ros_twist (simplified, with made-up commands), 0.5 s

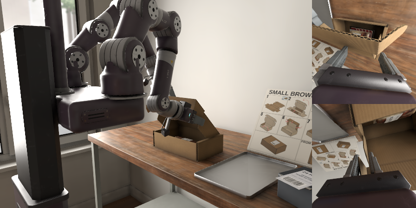R 432 -125 168, 90 1 -44, 0 100 4, 30. L 478 107 200, 13 -38 -92, 6 93 -37, 94. Base. Camera -330 -828 411, 61 78 -16, 78 -62 -3

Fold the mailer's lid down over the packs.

right_twist: {linear: {x: -0.080, y: -0.003, z: 0.097}, angular: {x: 0.30, y: 0.84, z: 0.36}}
right_gripper: {position: 0.030}
left_twist: {linear: {x: 0.000, y: -0.001, z: 0.000}, angular: {x: 0.00, y: 0.00, z: 0.00}}
left_gripper: {position: 0.094}
cmd_vel: {linear: {x: 0.000, y: 0.000}, angular: {z: 0.000}}
